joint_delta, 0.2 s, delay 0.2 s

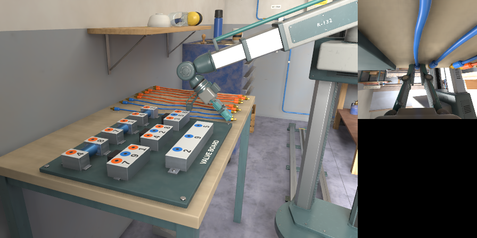R joints 60 69 104 94 7 -113 9, 303 -380 21, -26 66 -71, -93 -37 -1, 12. Torso joints 698. Base. Camera 1192 42 355, -76 -55 -34, -59 81 0

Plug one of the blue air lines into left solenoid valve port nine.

R500524491491505511516488
